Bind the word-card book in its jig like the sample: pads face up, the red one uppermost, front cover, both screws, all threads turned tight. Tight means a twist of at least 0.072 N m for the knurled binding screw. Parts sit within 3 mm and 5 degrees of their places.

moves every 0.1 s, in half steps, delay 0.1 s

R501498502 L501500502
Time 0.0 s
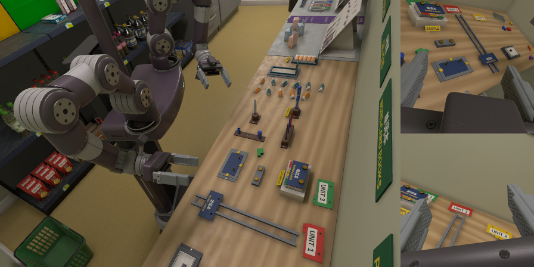C545 R474632343597507477482456412094e413562340 L499639452529530409414467462094e489554508

B503501505
B512505518
B524511535
B535517551
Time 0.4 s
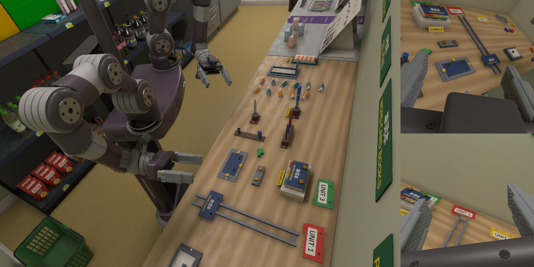C545 R479632345598506481485456411094e417562341 L500639455532530410415468459094e490554509

B542521562
B546522568
R499498503 L499498503 B546522568
B542521563
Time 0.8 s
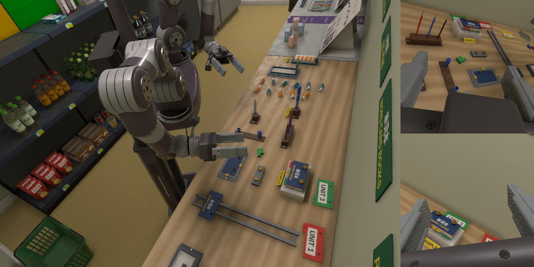C545 R518632366600507499502456410094e452562348 L518640477548530417424467444094e496554526

B535517553
B526512539
B514506521
hold
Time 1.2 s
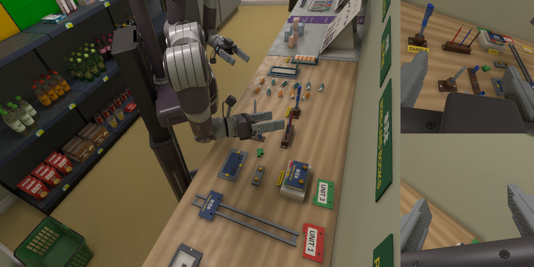C545 R542632385599507512514456411094e483562359 L527639495559530425432467434094e498554542

hold
hold
hold
hold
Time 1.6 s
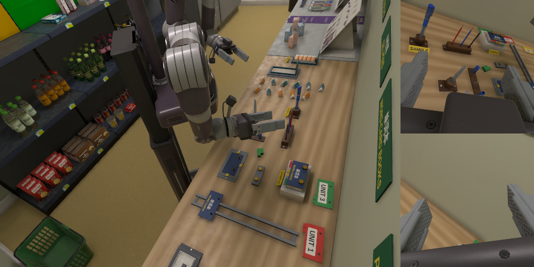C545 R541632384599506513514456411094e485562360 L526639494559530425433467434094e498554543

hold
hold
hold
R497500499498500501476
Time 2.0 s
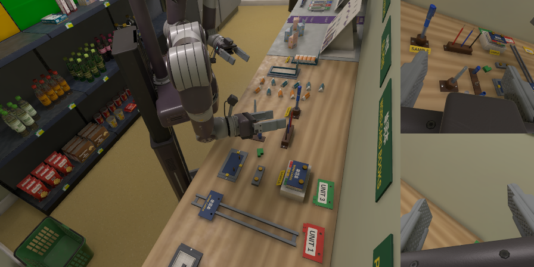C545 R542632385599507513514456411094e485562360 L527639495559530425433467434094e498554543

R504506499488500507500
R509512496474498516500
R514520492456496525500
R517528489443494535500
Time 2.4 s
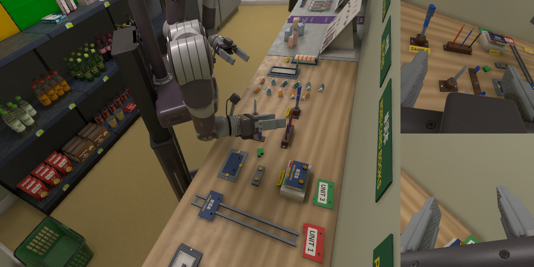C545 R543634384598516512519446418070e487559362 L527639494559530425433467434094e498554543

R520532486434490540500
R520532484433488543500
R519534482435484542500
R519534482435482544500
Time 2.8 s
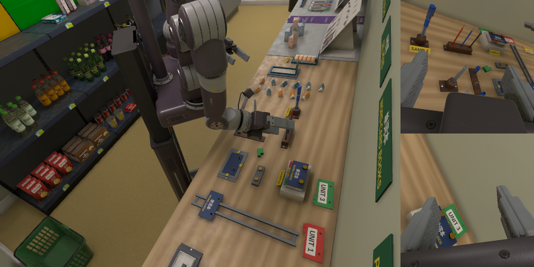C545 R548642380587550503546422457070e497544378 L527639495559530425433467434094e498554543

R520534480439478547500
R520532480441476548500
R521532477444472549500
R521534477447468552500
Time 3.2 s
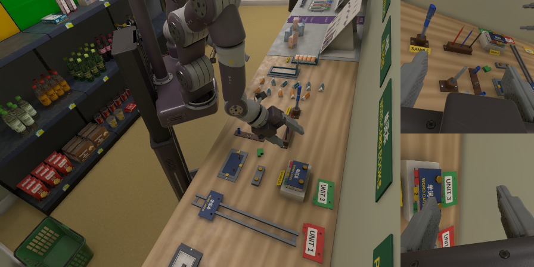C545 R553648376569571491571430496070e503539389 L527639495559530425433467434094e498554543

R522538474452464554500
R527540475459460556500
R531540475470454556500
R533540479482450554500
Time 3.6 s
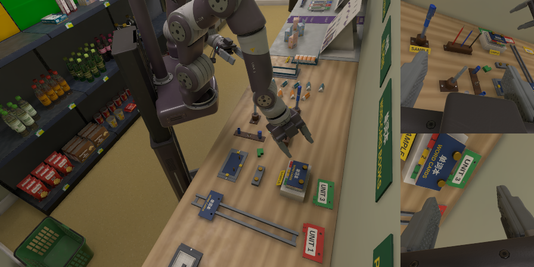C545 R559656371542588480587467536070e511541398 L527639495559530425433467434094e498554543

R528534483492452546500
R521526483498454535500
R518522487504454526500
R515520490503444525500
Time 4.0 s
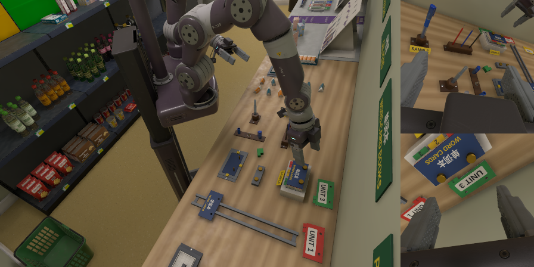C545 R565663367519597485575495566070e522547395 L527639495559530425433467434094e498554543

R510516492498432524500
R508512493497426525500
R508510493497424525500
R508512493495424527500
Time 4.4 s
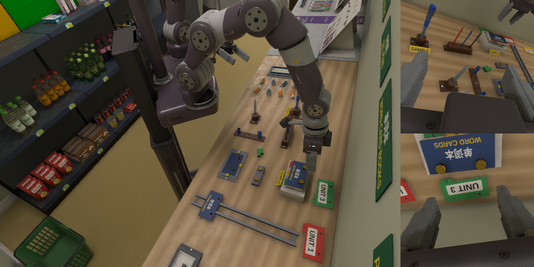C545 R567667365506599491535506593070e529552391 L527639495559530425433467434094e498554543

R509512490492426529500
R508512488490426530500
R508510488490428530500
R508510486488428530500
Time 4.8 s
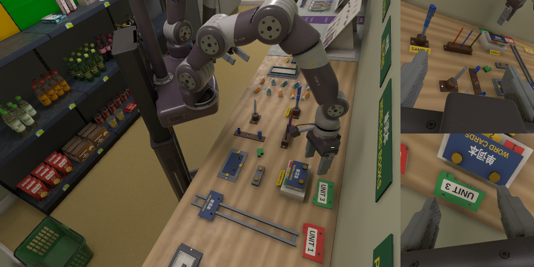C545 R570670363491598485479513597070e536558391 L527639495559530425433467434094e498554543

R510510486487428533500
R511510485485430534500
R511510483483432534500
R511512483480436533500
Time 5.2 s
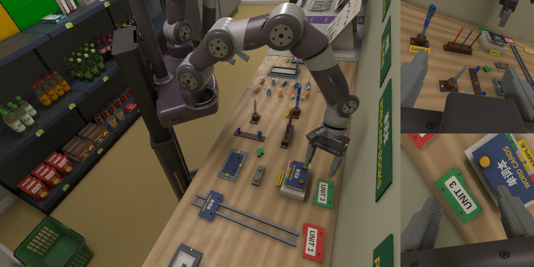C545 R572673360480592468431510572070e543565395 L527639495559530425433467434094e498554543

R511516485478442532500
R509524490483458523500
R502530495490476514500
R497522499
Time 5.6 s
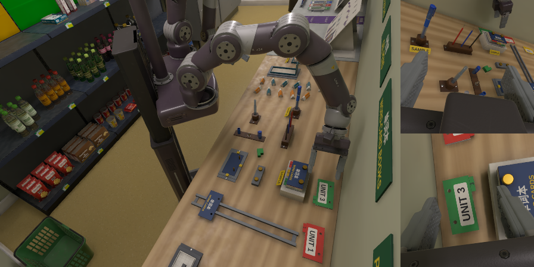C545 R575677357477583449409500542070e548573399 L527639495559530425433467434094e498554543

R498508501
R498500501499500498500
R498498501
R498498501
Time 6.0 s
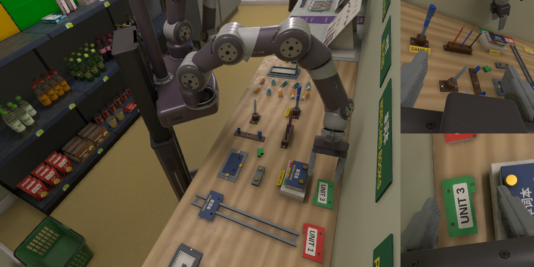C545 R575679357477582447408500540070e550576400 L527639495559530425433467434094e498554543

R505510496
R514524491
R517534487
R515536488
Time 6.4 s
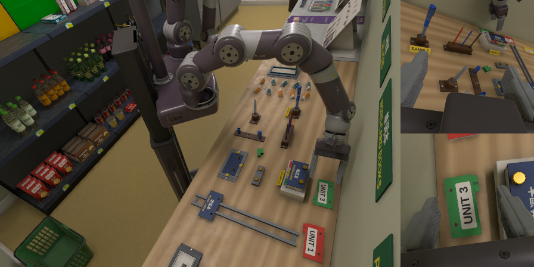C545 R577683355477582447408500540070e551579399 L527639495559530425433467434094e498554543

R510536492
R505532496
R500530500
R498530501
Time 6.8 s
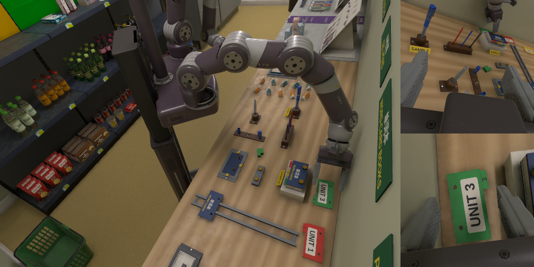C545 R579691354477582447408500540070e553587398 L527639495559530425433467434094e498554543

R498530501
R498532501
R498528501
R498524501
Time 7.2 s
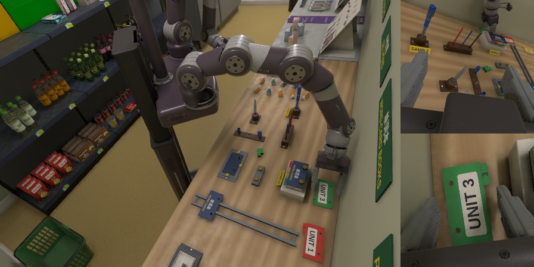C545 R579698354477582447408500540070e554594397 L527639495559530425433467434094e498554543

R498512501
hold
R498498501
R498498501500498500478
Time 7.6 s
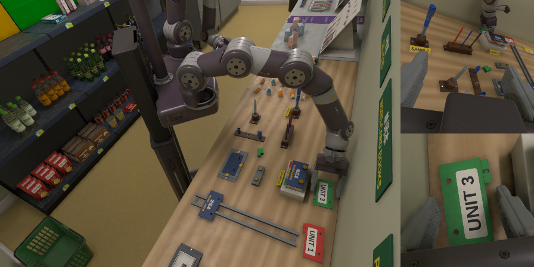C545 R579700354477582447408500540070e554597397 L527639495559530425433467434094e498554543

hold
hold
hold
R496496501
R496480501500500500492
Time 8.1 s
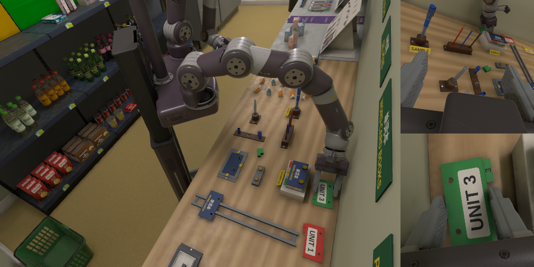C545 R579700354477582447408500539053e554597397 L527639495559530425433467434094e498554543

R496460501
R491434505
R481416512500502500500
R461412521
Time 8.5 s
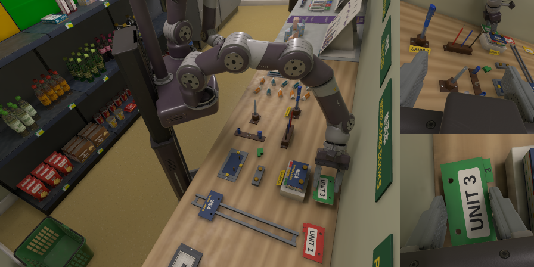C545 R578691354478582447408500539053e553589398 L527639494559530425433467434094e498554543

R440420529
R422440538501504502500
R410460545
R404478547501504502500
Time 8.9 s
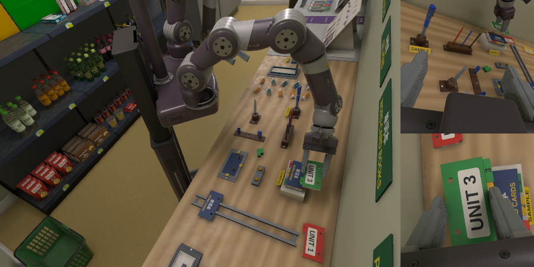C545 R566676361477582448408501540053e547570401 L527639495559530425433467434094e498554543

R403488548
R403492548
R403496549500504500500
R410508545
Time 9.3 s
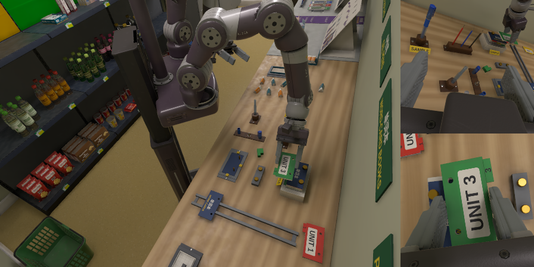C545 R546674370477582448409501541053e540561406 L527639495559530425433467434094e498554543

R422520538
R447530524501502502500
R475532512
R493522503
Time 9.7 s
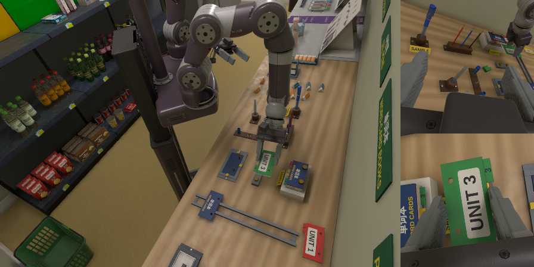C545 R533679377476582448410500543053e537562410 L527639495559530425433467434094e498554543

Re523508498
R498500501
hold
hold
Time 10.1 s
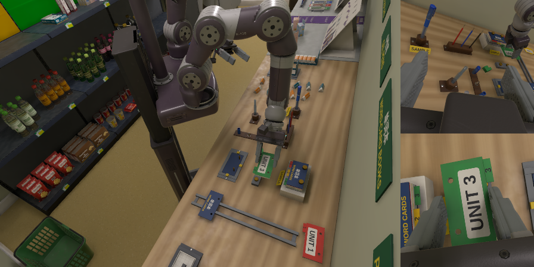C545 R533681377475582449410500543053e539565409 L527639495559530425433467434094e498554543

B496507500
B491517500
B487523500
B489520501
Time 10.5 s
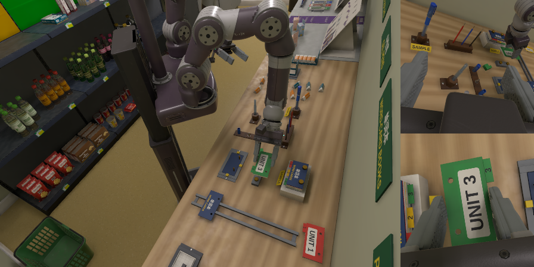C545 R530682380475582449410500543053e537565412 L525639497559530425433467434094e496554546

hold
hold
hold
hold
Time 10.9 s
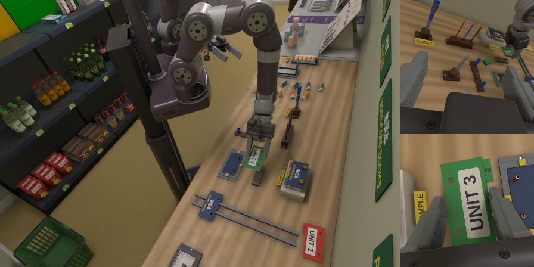C545 R526681385476582448410501543053e533565417 L520639503559529425433467434094e492554551

hold
hold
hold
hold
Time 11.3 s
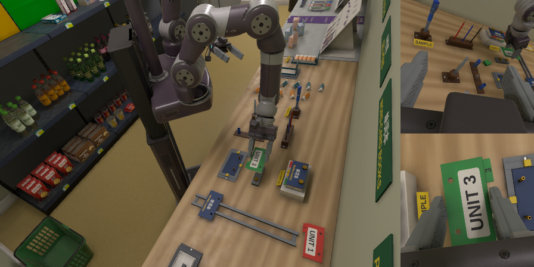C545 R527681385476582448410500543053e533565416 L521639502559530425433467434094e492554550

hold
hold
R479502508
R457506521500502500500
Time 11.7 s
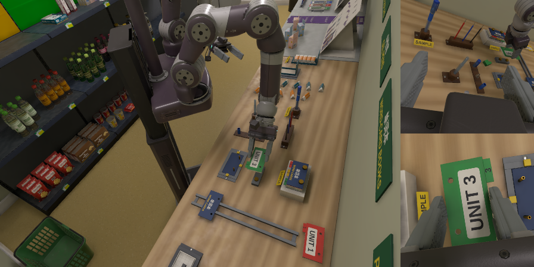C545 R527681384475582448410500543053e533565417 L521639501559530425433467434094e492554550

R429512533500504500500
R412518540500504500500
R410522540500504500500
R422524536
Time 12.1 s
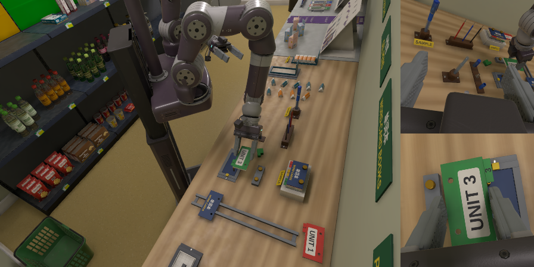C545 R512685392475582449411500545053e530567421 L521639502559530425433467434094e492554550

R449526524501504502500
R474526510
R491518504
hold
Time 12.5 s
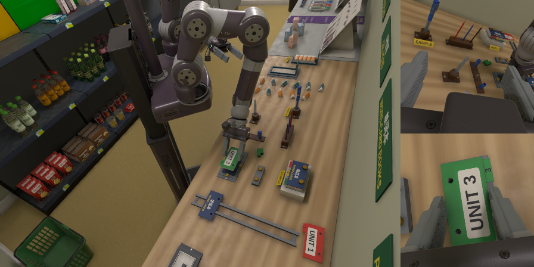C545 R502690396473582449412500547053e529575425 L521639502559530425433467434094e492554550

R500500500
hold
hold
hold
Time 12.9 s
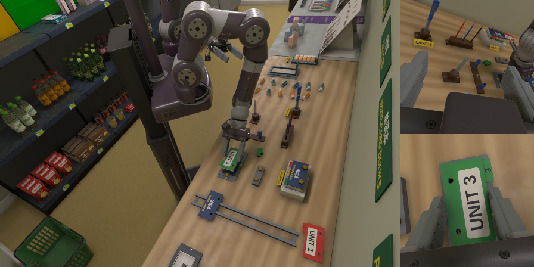C545 R503691396473582449412500547053e529575425 L521639502559530425433467434094e492554550

hold
R497498499
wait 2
R498498501
hold
R501500502
R501506502
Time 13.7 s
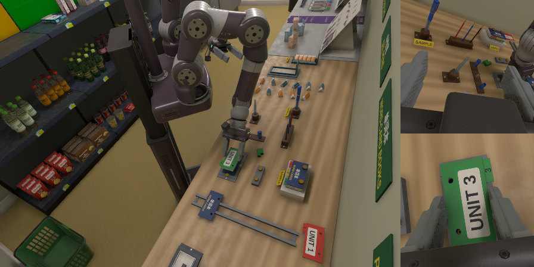C545 R502690396473582449412500547053e529575425 L521639502559530425433467434094e492554550

R501508504
R501508504
R501510502
R498510501
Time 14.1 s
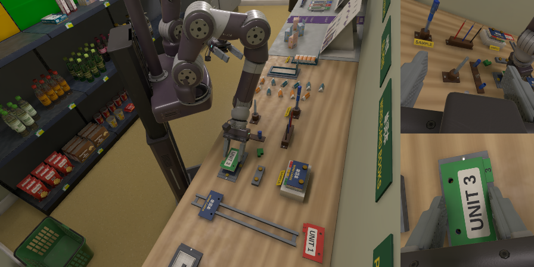C545 R503692397473582449412500547053e529576426 L521639502559530425433467434094e492554550

R497510499
R497510499
R500510500
R500510500
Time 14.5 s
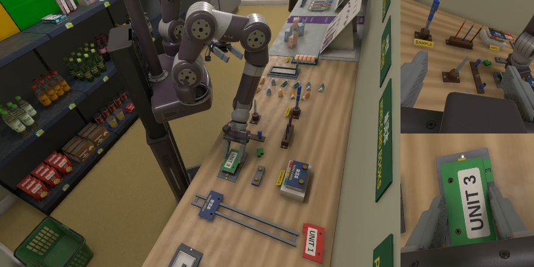C545 R503695397473582449412500547053e530579426 L521639502559530425433467434094e492554550

R500510500
R498508501
R498508501
R497510499
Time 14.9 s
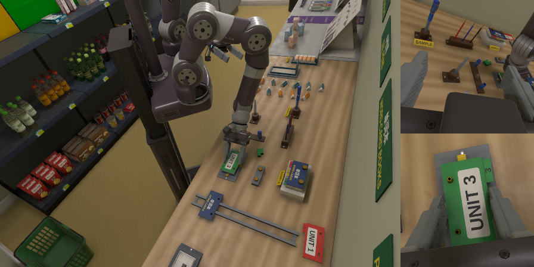C545 R503697397473582449412500547053e530581426 L521639502559530425433467434094e492554550

R497510499
R498510501
R498508501
R498498501
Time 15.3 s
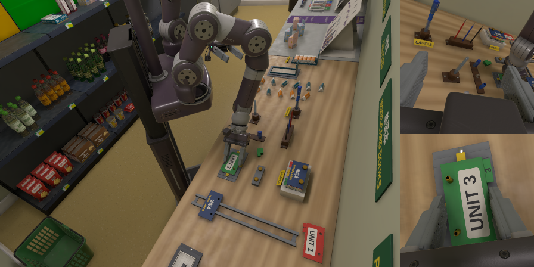C545 R503699397473582449412501547053e530583426 L521639502559530425433467434094e492554550

hold
R499498498
hold
hold
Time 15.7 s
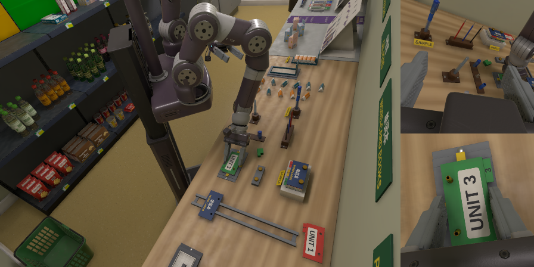C545 R503699397473582450412500547053e530583426 L521639502559530425433467434094e492554550

hold
R498498501499500498517
hold
hold
hold
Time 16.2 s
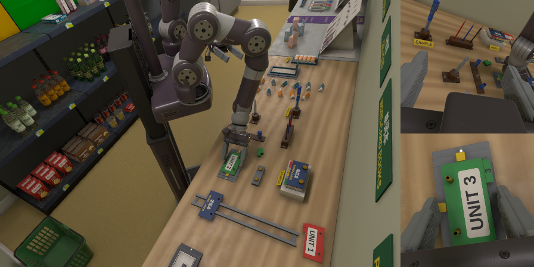C545 R503698397473582449412500547070e530583426 L521639502559530425433467434094e492554550

R499490498
R499472498
R501454485
R506444459
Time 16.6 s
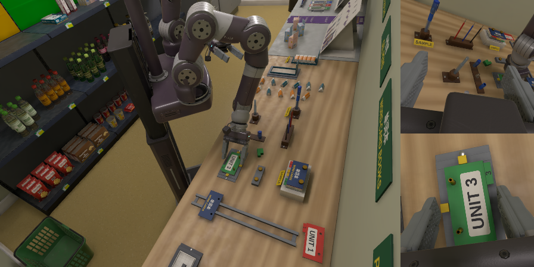C545 R503695396474582449412501547070e530580426 L521639502559530425433467434094e492554550

R510454430499500503500
R516476406495500504500
R519492397
R520498394494500502500
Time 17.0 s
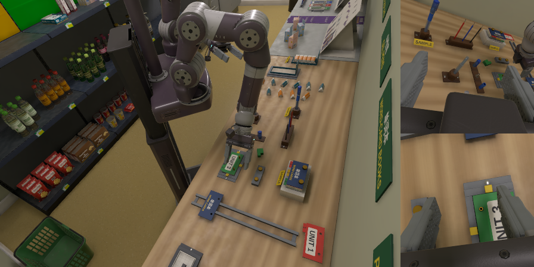C545 R506687381472581448412500547070e526571412 L521639502559530425433467434094e492554550

R520498394494500502500
R520498394494500502500
R520498394494500502500
R520498394494500502500
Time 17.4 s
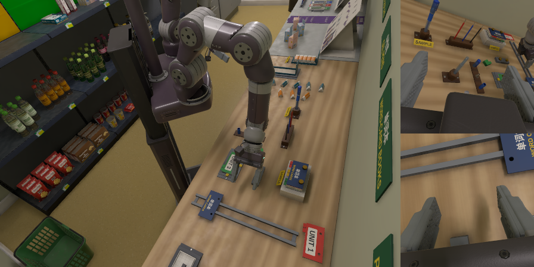C545 R510687359471579447412500547070e523572396 L521639502559530425433467434094e492554550

R522498393494500502500
R522498393494498502500
R520498394494498502500
R520496394494500500500
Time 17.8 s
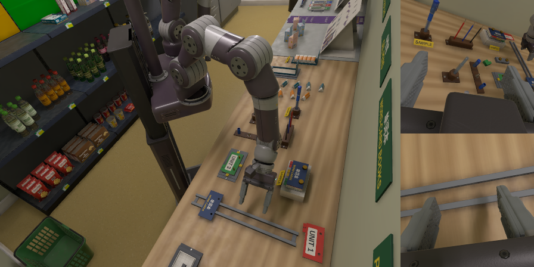C545 R515687336469577444412499547070e520575384 L521639501559530425433467434094e492554550

R520496394494500500500
R522498393494500502500
R522498393494500502500
R520498394494500502500
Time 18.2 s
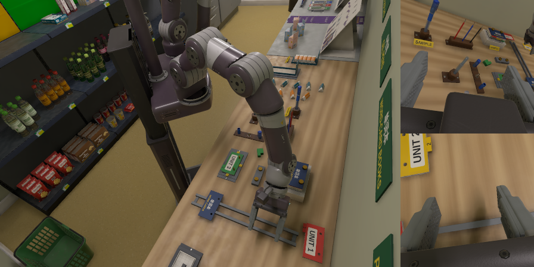C545 R519687314468575442412499548070e519581374 L521639501559530425433467434094e492554550

R520498394494498502500
R520498394494498500500
R520506400494498500500
R517522415
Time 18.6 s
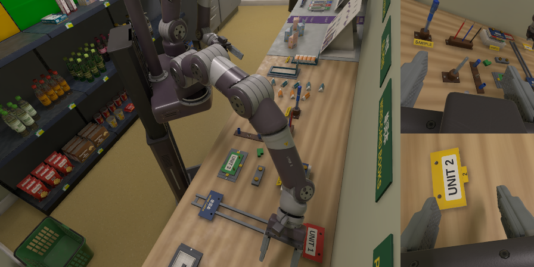C545 R523687292467572440412500548070e518591366 L521639501559530425433467434094e492554550

R512536440
R505538468
R502528489
hold
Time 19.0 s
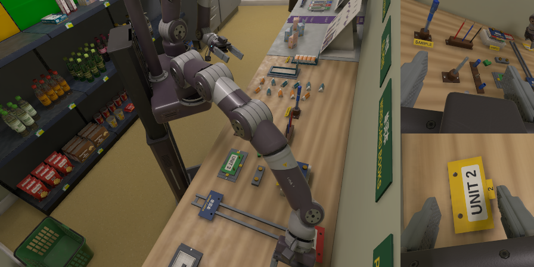C545 R525694281466572439412499548070e517607362 L521639501559530425433467434094e492554550

R499502503498500501500
R498498501498500501500
hold
R498498501
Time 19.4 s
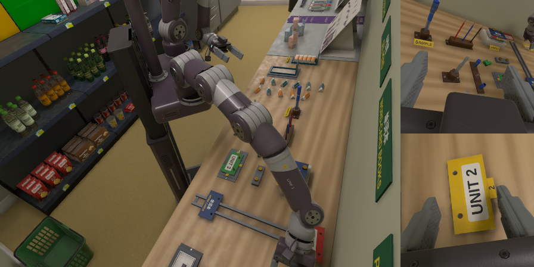C545 R526695281466571438412500548070e517610362 L521639501559530425433467434094e492554551

R496502500
R490508495
R489514493
R492516497
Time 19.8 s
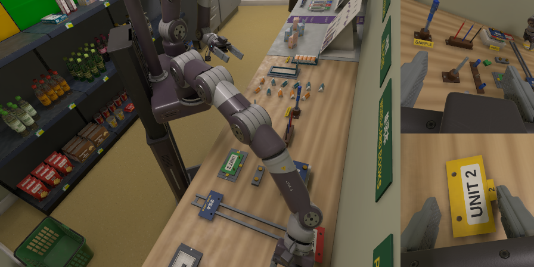C545 R524697280466571438412500548070e516611362 L521639501559530425433467434094e492554551

R498514501
R499506503
hold
hold
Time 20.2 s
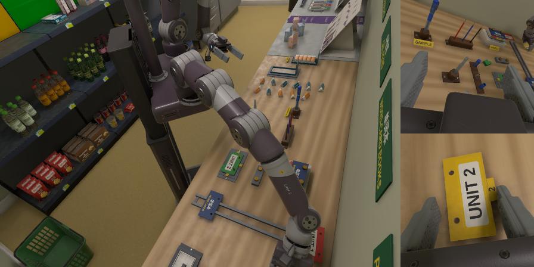C545 R524699280466571438412500548070e516615362 L521639501559530425433467434094e492554551

R499496503500500500478
hold
hold
R498498501
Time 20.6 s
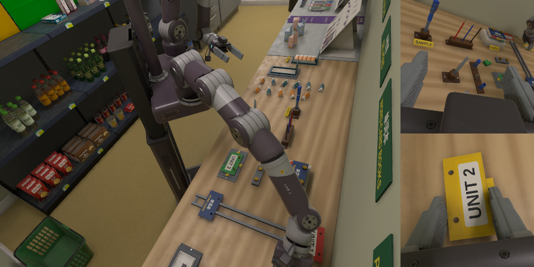C545 R524699280466571438412499548053e516615362 L521639501559530425433467434094e492554551

R498486501
R497466503499500498492
R496446517
R491436544500500500500
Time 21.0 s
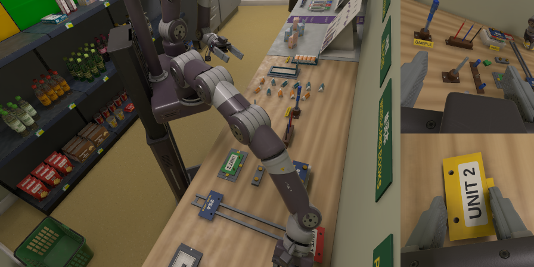C545 R524695280467571438412500548053e516611362 L521639501559530425433467434094e492554551

R485442574
R479466598
R477488609501502502500
R479498613
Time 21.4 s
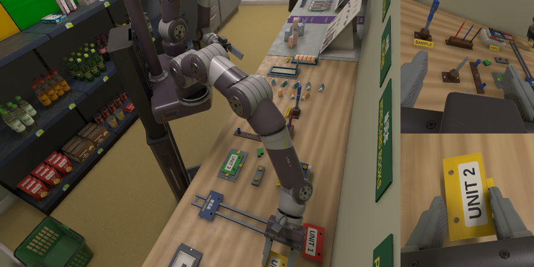C545 R522686296468571437412501547053e517591366 L521639502559530425433467434094e492554551

R479498613
R479498613
R479498613
R477498614
